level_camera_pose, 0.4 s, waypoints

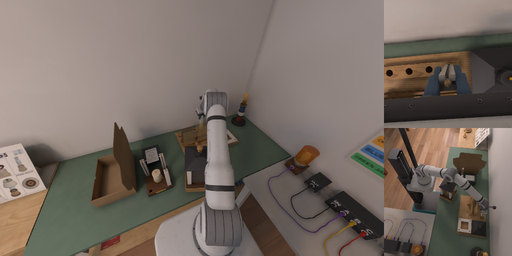R 78 655 858, -12 94 30, 93 0 38, 21. Base. Camera 799, 0 67 74, 100 0 0
R519664464488594530593500538021 B500500500

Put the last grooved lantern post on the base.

R515630457488594530593500538000
